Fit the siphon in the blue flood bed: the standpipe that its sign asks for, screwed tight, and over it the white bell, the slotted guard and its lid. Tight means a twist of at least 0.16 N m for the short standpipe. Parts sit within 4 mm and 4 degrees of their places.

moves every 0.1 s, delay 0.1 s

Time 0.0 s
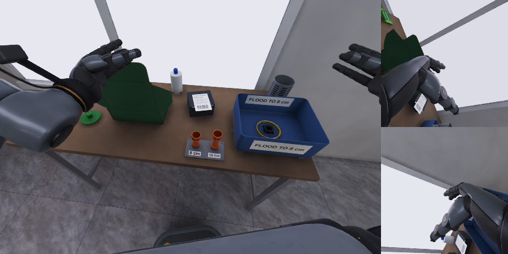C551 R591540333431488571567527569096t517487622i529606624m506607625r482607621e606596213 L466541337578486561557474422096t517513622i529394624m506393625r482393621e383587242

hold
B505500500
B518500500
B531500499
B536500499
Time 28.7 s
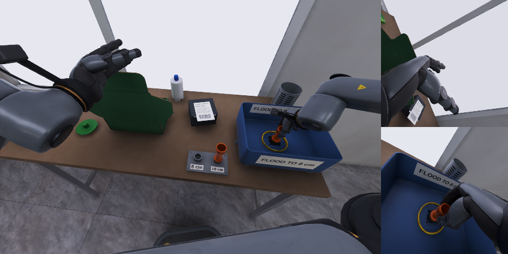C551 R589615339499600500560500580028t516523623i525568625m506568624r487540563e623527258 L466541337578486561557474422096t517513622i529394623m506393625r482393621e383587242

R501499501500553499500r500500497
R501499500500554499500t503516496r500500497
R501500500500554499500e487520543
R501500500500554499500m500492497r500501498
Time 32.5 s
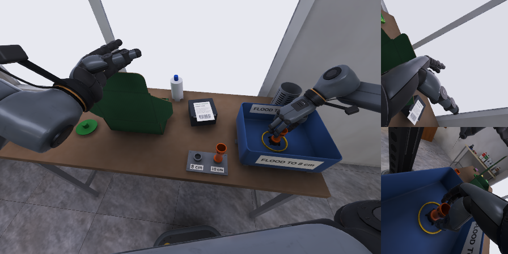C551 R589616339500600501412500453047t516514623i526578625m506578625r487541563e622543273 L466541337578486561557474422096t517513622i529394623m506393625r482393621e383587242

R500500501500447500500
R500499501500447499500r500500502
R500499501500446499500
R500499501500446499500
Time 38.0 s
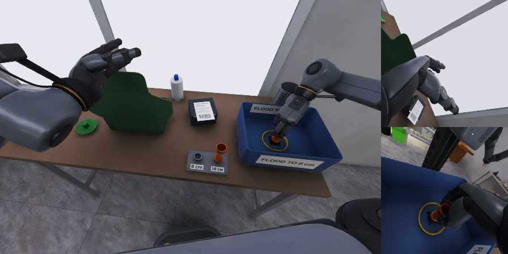C551 R589616338500600499414500449028t516523623i525567625m506568624r487542557e622545274 L466541337578486561557474422096t517513622i529394623m506393625r482393621e383587242

R500501500501554500500
R500500500501553499500
R500500501501553499500t505516496r500501499
R500500501501554499500
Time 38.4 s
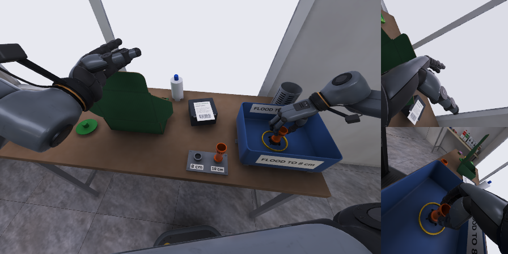C551 R588616339500600499404500526028t513523623i525566625m506568624r487542557e624531259 L466541337578486561557474422096t517513622i529394623m506393625r482393621e383587243

R500500501501543499500
R501500500501521500500t508517497
hold
hold
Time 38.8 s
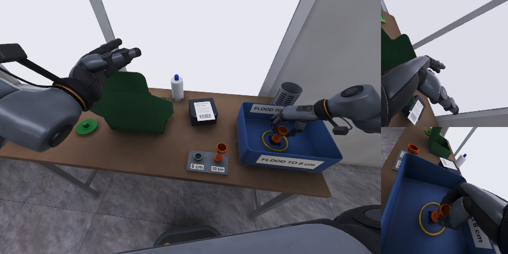C551 R589616339499600499421500561028t514522623i525566625m506568624r486543556e622523253 L466541337578486561557474422096t517513622i529394623m506393625r482393621e384587243

hold
R501500501501500499500t504509499i500495499m500496499
R501499501t499500500i500499500m500499500
Rt500499500i500501500m500501500
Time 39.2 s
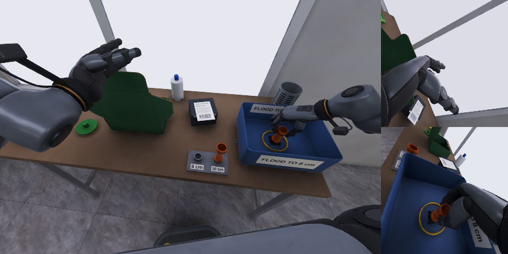C551 R589616339500600500421500561029t514522623i525567625m506568625r486543556e622523253 L466541337578486561557474422096t517513622i529394623m506393625r482393621e383587243

R501497501t500498500i500501500m500502500
R501487500t500498500i500502500m500502500
R498476501t500497500i500502500m500503500
R489469507501499500500t501493500i501511499m500508500r500499504
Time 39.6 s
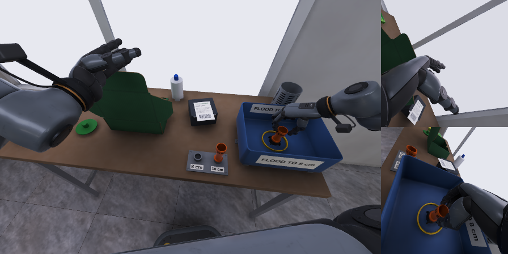C551 R588608340500600500421500561036t514519623i526570625m506571625r486543556e621520251 L466541337578486561557474422096t517513622i529394623m506393625r482393621e383587243

R478467515502498500500t502488500i501516499m500513500r500497506
R468474523503497500500t502484500i502518500m500517500r500498507
R461483528504497499500t501482500i502517500m500518500r500499506
R458490530505497499500t501487500i501513500m500514500r500500504
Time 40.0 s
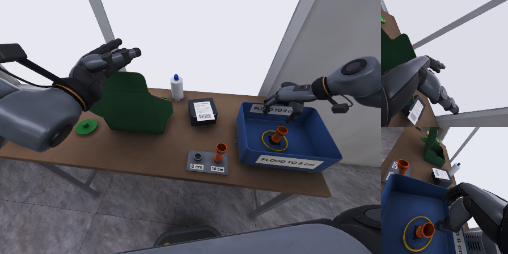C551 R573598350501600506418498558075t516500624i528592625m506591625r487540564e622524256 L466541337578486561557474422096t517513622i529394623m506393625r482393621e383587243

R457492532505497500500r500500503e506537533
R456492532505497500500i500503500e500535538
R455492531505496500500e493531541
R456494531505496500500e488528541
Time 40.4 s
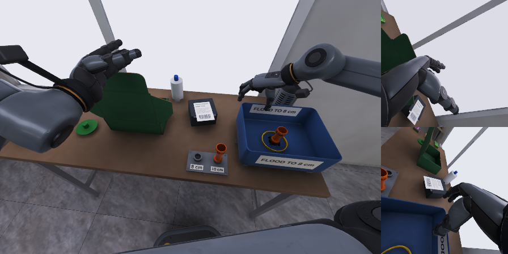C551 R556596362500599511416494554084t517496623i528597625m506596625r487540566e622540272 L466541337578486561557474422096t517513622i529394623m506393625r482393621e383587242

R456493531505497499500e484522540
R457493531505497499500e480518540
R456493531505497499500e476513539
R456493531505497499500
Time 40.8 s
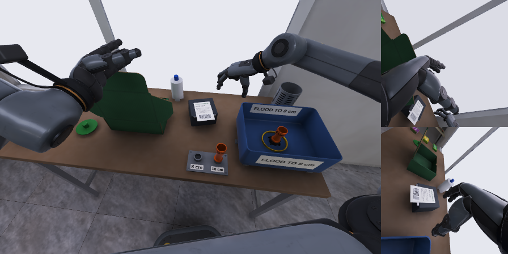C551 R537593376501598518413492549084t517496624i528597625m506596625r487540566e613549290 L466541337578486561557474422096t517513622i529394623m506393625r482393621e383588242

R457494530506497499500
R457493531506497500500
R457493531505496500500
R457493531505496499500
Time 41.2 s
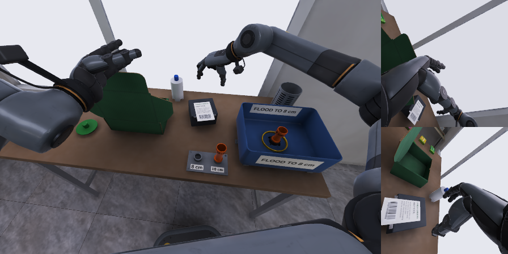C551 R518590390500597524411489544084t517496624i528597625m506596625r487540566e598552305 L466541337578486561557474422096t517513622i529394623m506393625r482393621e383587242

R457494531506497499500
R457494531506497499500
R457494531506497499500
R457496531506497499500
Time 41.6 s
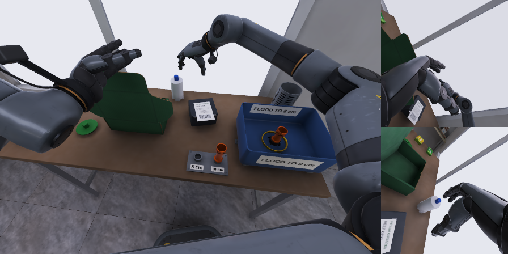C551 R498587404501595531409488539084t517496624i528597625m506596625r487540566e577552316 L466541337578486561557474422096t517513622i529394623m506393625r482393621e383587242

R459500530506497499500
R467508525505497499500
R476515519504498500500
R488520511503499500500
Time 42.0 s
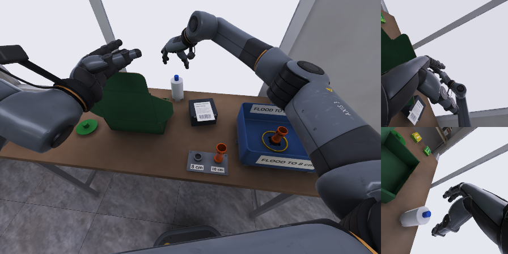C551 R483590415501593537407487534084t517496624i528597625m506597625r487540566e555553320 L466541337578486561557474422096t517513622i529394623m506393625r482393621e384587242

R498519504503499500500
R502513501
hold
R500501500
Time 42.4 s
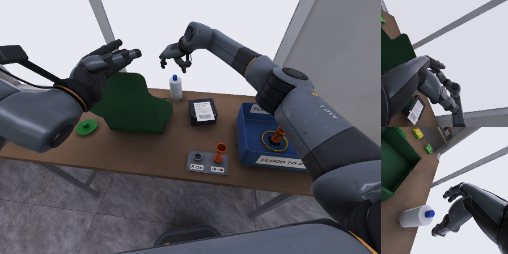C551 R482596416501592539407487533084t517496624i528597625m506597625r487540566e553556320 L466541337578486561557474422096t517513622i529394623m506393625r482393621e383587242

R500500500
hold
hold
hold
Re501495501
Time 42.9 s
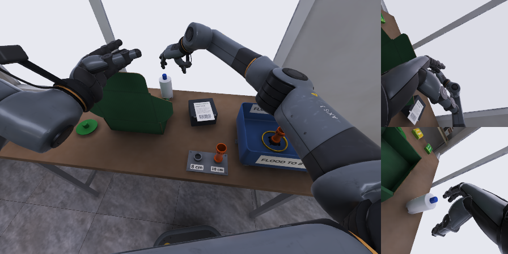C551 R482596416501592539407487533084t517496624i528597625m506597625r487540566e553556320 L466541337578486561557474422096t517513622i529394623m506393625r482393621e383587242

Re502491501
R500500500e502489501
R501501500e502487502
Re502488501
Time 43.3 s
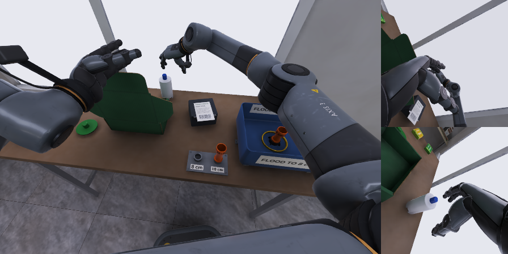C551 R482596416501592539407487533084t517496624i528597625m506597625r487540566e554551320 L466541337578486561557474422096t517513622i529394623m506393625r482393621e383588242

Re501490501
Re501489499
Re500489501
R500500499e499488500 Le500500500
